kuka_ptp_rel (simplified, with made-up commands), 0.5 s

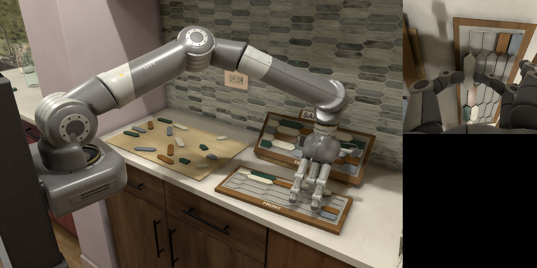R joints 1 69 -53 69 24 83 87, 635 -335 34, -11 -3 -99, -95 -29 12, 16, tips 0 -23 158, 30 111 167, 0 17 160, -30 111 167. Torso joints 847. Base. Camera -142 -779 620, 56 71 -43, 78 -63 -3

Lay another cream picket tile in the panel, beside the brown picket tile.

PTP_REL {A1 0.03, A2 0.54, A3 0.29, A4 0.21, A5 0.67, A6 -0.89, A7 0.19}
GRIP(1.1)
